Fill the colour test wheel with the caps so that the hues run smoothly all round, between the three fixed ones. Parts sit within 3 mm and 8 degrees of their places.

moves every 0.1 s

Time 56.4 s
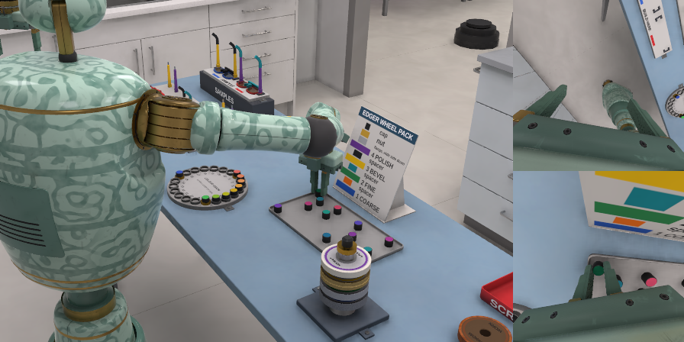C528 R546721637500600500580500439019e535646568 L332644697500600500598500481110e293608640

R499481499500499500500
R496477499500495500500
R491479499500490500500
R482481497500485501500
R473482496500482501500
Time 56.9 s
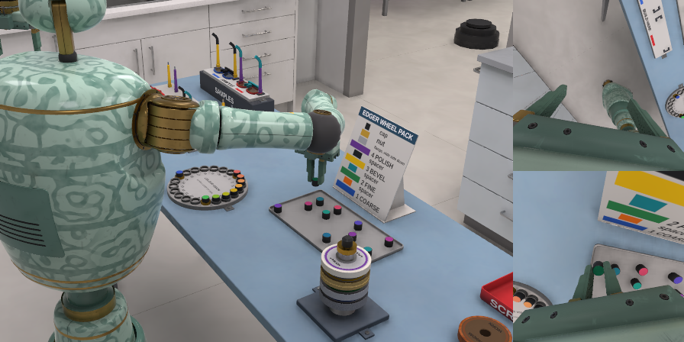C528 R542711636500600500587500450019e537642565 L332644697500600500598500481110e293608640

R467485495500480500500
R465489495500480500500
R464493494499480500500
R463496495499480501500
R463498495500480501500
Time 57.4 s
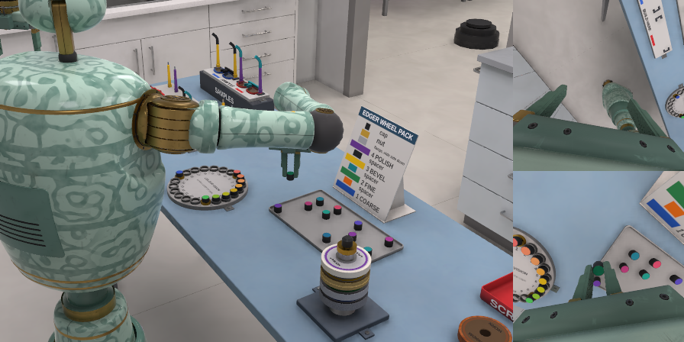C528 R524706634501600500599500484019e537641563 L332644697500600500598500481110e293608640

R463499495500481501500
R464500494500481500500
R464500494500480500500
R463500494500480500500e497500510
R462500495499480500500
